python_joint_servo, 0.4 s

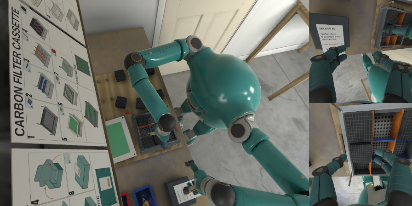R joints 125 29 -79 101 -81 84 17, 390 86 74, -1 1 -100, -14 -99 -1, 67, tips 0 -43 145, 12 42 146, -12 42 147. L joints 63 119 -22 123 -45 77 -64, 368 297 186, -1 -33 -94, -14 -93 33, 67, tips 0 43 145, 12 -42 147, -12 -42 147. Torso joints 373. Base. Camera 608 233 1004, -27 -33 -91, -90 42 11
right.servo_j([2.183, 0.512, -1.385, 1.769, -1.411, 1.474, 0.290])
right.gripper.move(0.067)
right.move_thumb(0.000, -0.043, 0.145)
right.move_index(0.012, 0.042, 0.146)
right.move_middle(-0.012, 0.042, 0.147)
left.servo_j([1.098, 2.084, -0.390, 2.140, -0.785, 1.348, -1.119])
left.gripper.move(0.067)
left.move_thumb(0.000, 0.043, 0.145)
left.move_index(0.012, -0.042, 0.147)
left.move_middle(-0.012, -0.042, 0.147)
torso.move(0.373)
base.move(0.000, 0.000, 0.000)

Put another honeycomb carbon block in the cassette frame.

right.servo_j([2.193, 0.692, -1.336, 1.908, -1.346, 1.523, 0.344])
left.servo_j([1.097, 2.082, -0.388, 2.140, -0.787, 1.349, -1.117])
left.move_thumb(0.000, 0.042, 0.146)
